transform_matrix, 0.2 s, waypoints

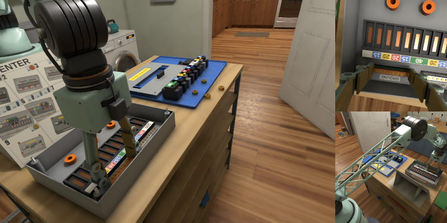R 993 -271 926, 0 0 -100, -6 100 0, 95. Base. Camera 1305 -487 1312, -46 69 -55, 86 51 -9
matrix: -0.998 -0.057 0.005 0.993 -0.057 0.998 -0.002 -0.271 -0.005 -0.003 -1.000 0.926; gripper: 0.095
base: 0.000 0.000 0.000

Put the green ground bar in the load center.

matrix: -0.998 -0.058 -0.002 0.993 -0.058 0.998 0.001 -0.271 0.002 0.001 -1.000 0.927; gripper: 0.106
